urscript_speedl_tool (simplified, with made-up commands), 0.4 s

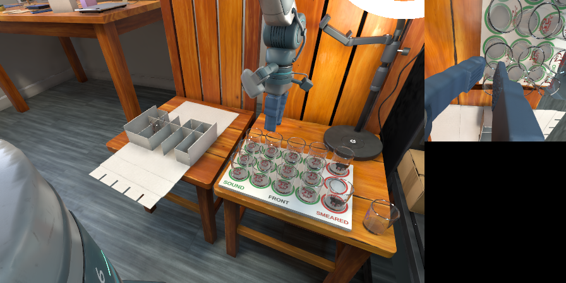R 146 376 535, -4 99 -9, -60 -10 -79, 17. Base. Camera 901, -4 62 78, 100 7 0

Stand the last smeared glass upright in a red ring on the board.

speedl(in_tool([-0.230, 0.093, -0.013, 0.00, -0.06, 1.23]), a=5)
rq_move(207)
set_base([0.000, 0.000, 0.000])
